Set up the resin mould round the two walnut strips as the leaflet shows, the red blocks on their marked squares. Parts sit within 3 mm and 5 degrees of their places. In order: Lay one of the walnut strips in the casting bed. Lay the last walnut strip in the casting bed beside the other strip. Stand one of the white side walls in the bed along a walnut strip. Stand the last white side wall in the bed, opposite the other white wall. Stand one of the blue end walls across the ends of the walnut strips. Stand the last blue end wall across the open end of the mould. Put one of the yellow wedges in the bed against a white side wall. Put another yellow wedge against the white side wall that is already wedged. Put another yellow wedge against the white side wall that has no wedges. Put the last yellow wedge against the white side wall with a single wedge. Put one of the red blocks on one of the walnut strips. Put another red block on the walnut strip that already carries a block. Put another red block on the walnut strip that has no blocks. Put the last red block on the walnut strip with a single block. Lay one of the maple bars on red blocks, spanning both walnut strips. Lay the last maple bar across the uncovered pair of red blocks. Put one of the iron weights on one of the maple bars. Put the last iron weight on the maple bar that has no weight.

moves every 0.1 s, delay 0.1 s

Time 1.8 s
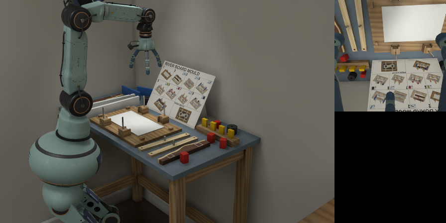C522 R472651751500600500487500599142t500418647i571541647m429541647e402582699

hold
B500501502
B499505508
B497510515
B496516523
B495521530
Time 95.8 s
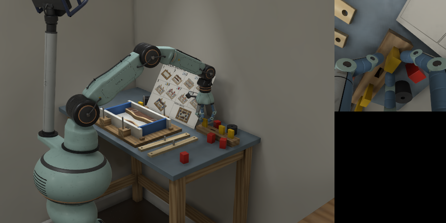C522 R546720753501600500576500564031t500481647i523513647m478512647e475626714

Rt500506500
Rt500505500
Rt500506500
Rt500506500
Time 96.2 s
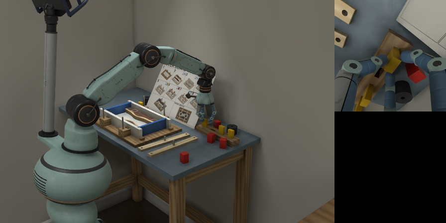C522 R546720753501600500576500564027t500488647i523514647m478512647e475626714

Rt500506500
Rt500502499i498499499m502499499
Rt500508495i488493495m513493495
Rt500515490i478487489m522487488
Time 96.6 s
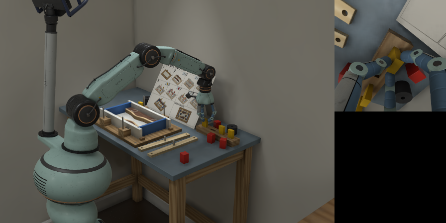C522 R546720753500600499576500564022t500494647i523513646m478512646e475626714

Rt500519487i473485485m527485484
Rt500518488
R500499500
R500493500t500517489
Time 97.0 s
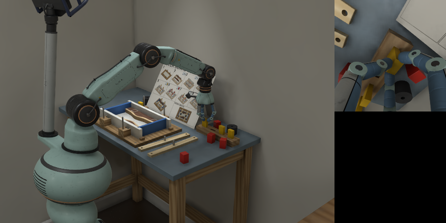C522 R546720753501600500576500564017t500496645i520511645m481510645e475626714

R500485500
R498474500m526487485
R495464501
R487458503
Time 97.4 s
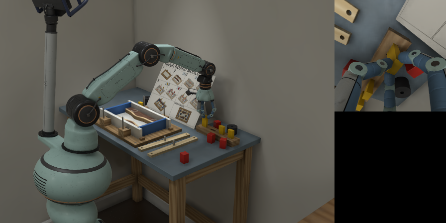C522 R545712753501600500576500564017t500496644i520511645m481510645e472622712

R480459506
R471464508501500501500
R464470510502500501500
R457476512502500501500
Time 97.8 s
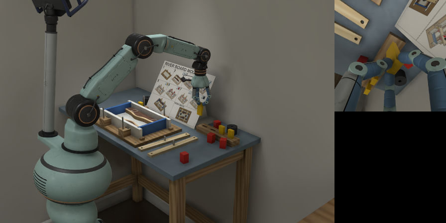C522 R535696756500600501576499564017t500496644i520511645m481510645e462610710

R454481513502500501500
R453485513502500501500
R453487514502500501500
R453490515
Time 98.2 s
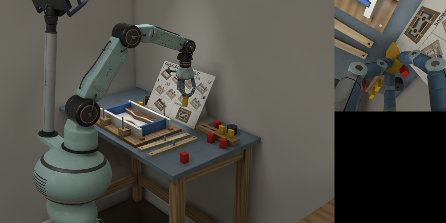C522 R515688761500600504576497564017t500496644i520511645m481510645e449599707

R454493516502500501500
R459501515t500516490i474487485
R465511513501500502500
R474526510501500502500
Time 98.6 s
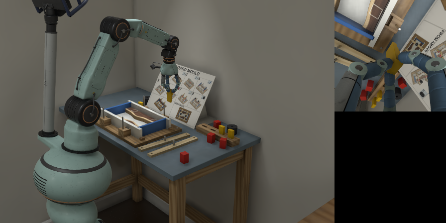C522 R497687768500600506577497564017t500496645i520511645m481510645e440595706

R483536508
R491537504
R496532501
R499523500
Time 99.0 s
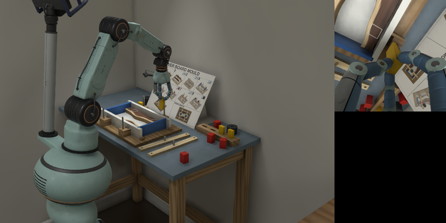C522 R490701771498600507577497564017t500496645i520511645m481510645e442597710

R500514500
R500507500
R500503500m527488485
hold
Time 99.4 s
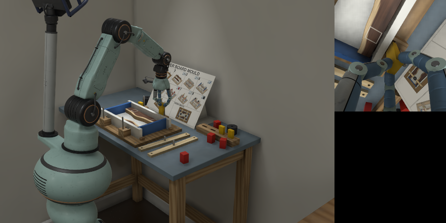C522 R490706771498600507577497564017t500496645i520511645m481510645e443598711

hold
R500500500
R499502499501500499500
R498504498502500498500
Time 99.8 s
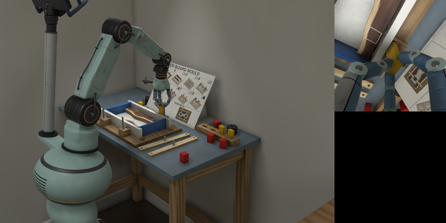C522 R490707771498600507577497564017t500496644i521511645m481510646e443598711

R497504498
R498504499t500515491i473487485m527488484
R500503500
R501502500
